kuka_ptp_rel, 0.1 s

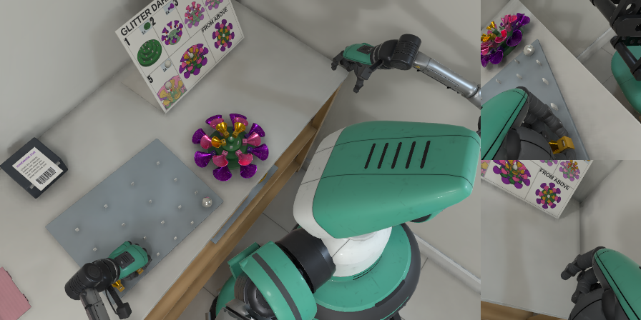R joints 104 103 -65 138 -91 80 -143, 388 -331 1032, -1 -1 -100, 100 -1 -1, 52, tips 15 1 125, 15 92 126, 6 43 74, -10 40 66, -22 39 59. L joints 117 114 -116 117 116 -76 -82, 310 396 823, 0 1 -100, -17 98 1, 5, tips 15 -32 124, 16 -60 125, 6 -43 74, -10 -41 66, -22 -39 60. Torso joints 189. Camera 27 384 1938, 31 -32 -89, -59 -80 8

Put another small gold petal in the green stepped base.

L: GRIP(1.1)
L: SET_thumb({thumb_x 0.0, thumb_y 1.5, thumb_z 0.1})
L: SET_index({index_x 0.0, index_y 2.0, index_z 0.1})
